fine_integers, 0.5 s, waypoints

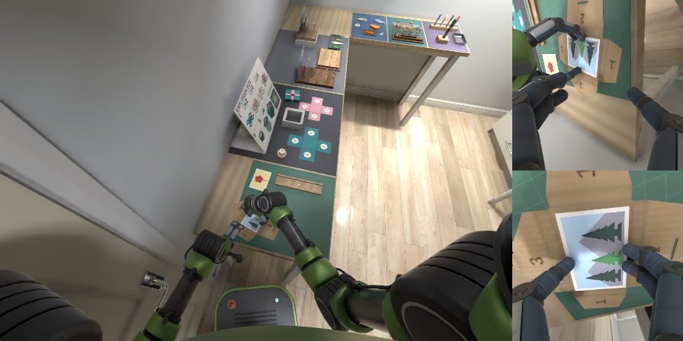R 453 -30 19, 0 0 -100, -57 -82 0, 57, tips 0 -37 146, 12 38 147, -12 38 146. L 356 54 81, 56 -39 -73, -60 42 -68, 72, tips 0 45 145, 12 -44 147, -12 -44 147. Base. Camera 101 -5 955, 53 -4 -85, -8 -100 0
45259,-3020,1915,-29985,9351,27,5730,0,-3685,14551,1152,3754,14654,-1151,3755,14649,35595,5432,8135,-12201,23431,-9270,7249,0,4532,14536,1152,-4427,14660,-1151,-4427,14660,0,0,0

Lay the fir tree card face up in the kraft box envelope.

45259,-3043,1904,-29984,9356,31,7257,0,-4585,14537,1151,4476,14668,-1152,4477,14663,35605,5442,8129,-12201,23434,-9263,7266,0,4616,14536,1151,-4385,14676,-1151,-4385,14676,6,-1,0
